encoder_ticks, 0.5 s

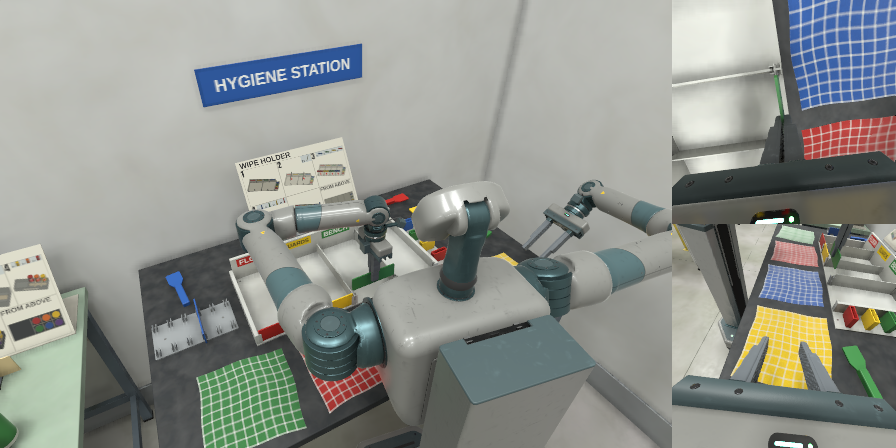R joints 70 93 -81 89 -41 93 -107, 377 -533 122, -13 76 -64, 99 17 0, 54. L joints 89 17 -89 117 -91 91 20, 469 -4 89, 0 0 -100, -98 -17 0, 3. Torso joints 663. Base. Camera -376 334 982, 78 -20 -60, -28 -96 -4
2849,3108,1123,3062,1586,3109,826,54,3055,2244,1039,3378,1010,3088,2271,3,663,0,0,2048

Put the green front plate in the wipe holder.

2848,3108,1122,3061,1586,3109,826,54,3043,2235,1029,3373,992,3080,2277,0,663,0,0,2048
